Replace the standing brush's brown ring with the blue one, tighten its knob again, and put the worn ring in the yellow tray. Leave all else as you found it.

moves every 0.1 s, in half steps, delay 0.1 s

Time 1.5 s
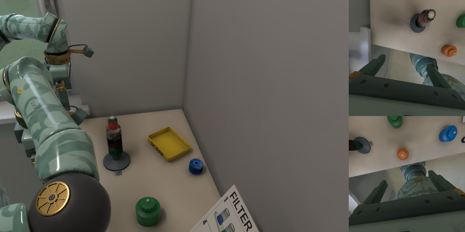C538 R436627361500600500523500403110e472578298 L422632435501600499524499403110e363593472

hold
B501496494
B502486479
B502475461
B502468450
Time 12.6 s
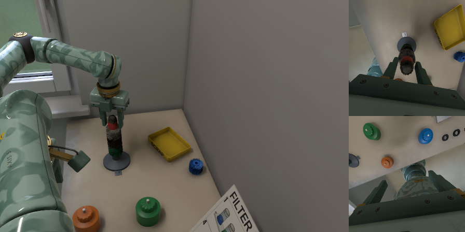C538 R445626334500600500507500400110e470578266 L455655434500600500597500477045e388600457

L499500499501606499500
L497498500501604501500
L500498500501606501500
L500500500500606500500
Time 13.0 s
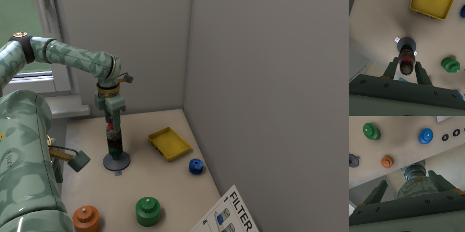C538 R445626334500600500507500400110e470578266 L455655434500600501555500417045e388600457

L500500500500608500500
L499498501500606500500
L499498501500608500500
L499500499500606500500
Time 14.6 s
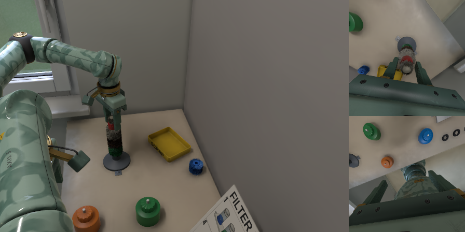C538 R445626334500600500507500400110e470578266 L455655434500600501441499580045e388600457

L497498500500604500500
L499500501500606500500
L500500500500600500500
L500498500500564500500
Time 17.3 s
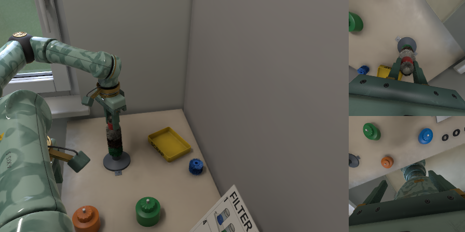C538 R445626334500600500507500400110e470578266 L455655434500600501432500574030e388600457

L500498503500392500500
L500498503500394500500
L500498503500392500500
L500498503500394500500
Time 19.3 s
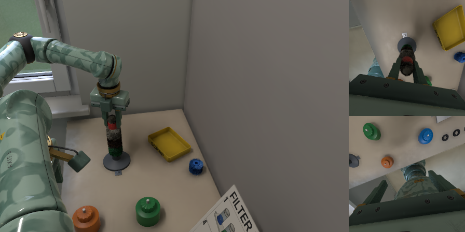C538 R445626334500600500507500400110e470578266 L455655434500600501599501487030e388600457

hold
hold
L500498503500500500515
hold
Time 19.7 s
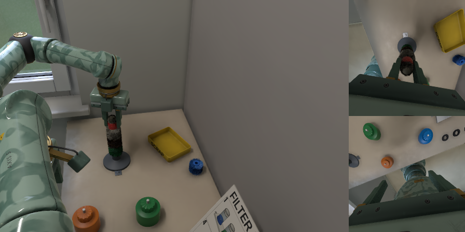C538 R445626334500600500507500400110e470578266 L455655434499600501599501489031e388600457

hold
hold
L497498497500524497500
L499498499499564499500
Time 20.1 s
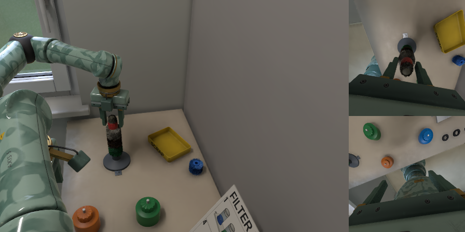C538 R445626334500600500507500400110e470578266 L456655435500600501599500488045e388600457

L499500499500594500500
L500500500500606500500
L500498500500608500500
L500498500500606500500
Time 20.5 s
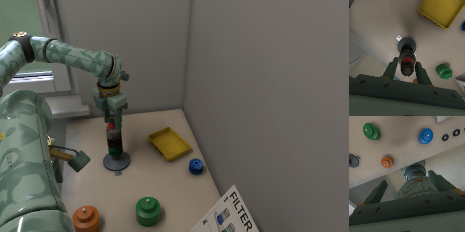C538 R445626334500600500507500400110e470578266 L456655435500600501570500429045e388600457

L499500499501606499500
L499500499501608499500
L499498501501608501500
L500498500501608501500
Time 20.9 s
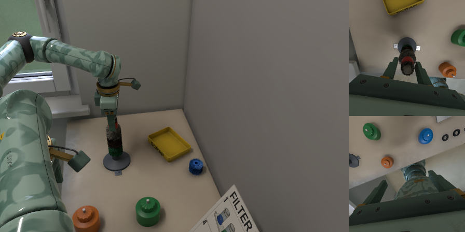C538 R445626334500600500507500400110e470578266 L455655435501600501500501400045e388600457

L500500500500606500500
L499500499500606500500
L497498500500606500500
L499498499500606500500
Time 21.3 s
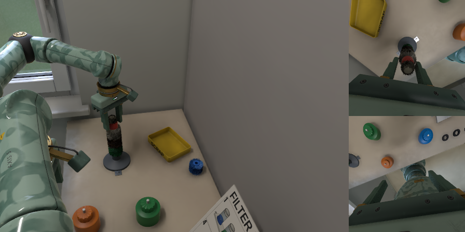C538 R445626334500600500507500400110e470578266 L455655435500600501430501428045e388600457

L500500500500606500500
L500500500501608499500
L500498500501608499500
L499498499500606500500
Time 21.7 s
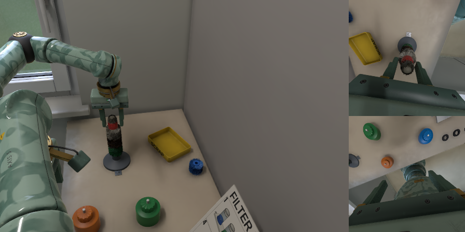C538 R445626334500600500507500400110e470578266 L456655435500600501400500497045e388600457

L499500499500606500500
L500500500500608500500
L500498500500606500500
L500498500500606500500
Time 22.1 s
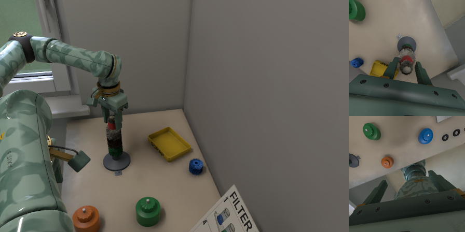C538 R445626334500600500507500400110e470578266 L456655435500600501427499568045e388600457

L499498499501606499500
L499500499501606499500
L499500501500606500500
L499498501500606500500
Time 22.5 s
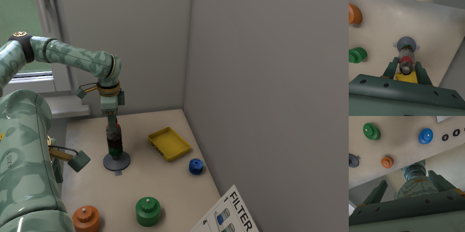C538 R445626334500600500507500400110e470578266 L455655435500600502495498600045e388600457

L500498500500584500500
L499498499500542500500
hold
hold
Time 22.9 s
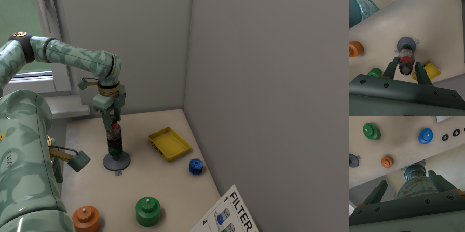C538 R445626334500600500507500400110e470578266 L456655435500600501541499591045e388600457

L500500500
L500500500500498500460
L500500500500500500460
L500498503501500499468
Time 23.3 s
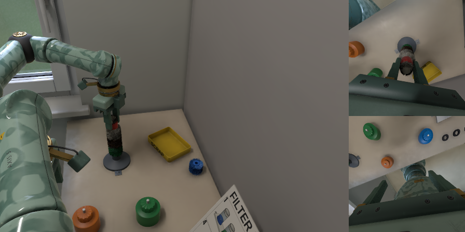C538 R445626334500600500507500400110e470578266 L455655434500600501541499591030e388600457

hold
L500498503503476500500
L500498503501436499500
L501498504501404499500
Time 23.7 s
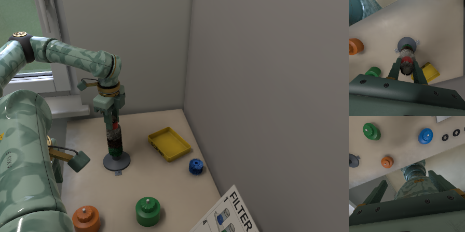C538 R445626334500600500507500400110e470578266 L455655434500600501530499595030e388600457

L501498504501394499500
L501498504501392499500
L501498504500392500500
L501498504500392500500
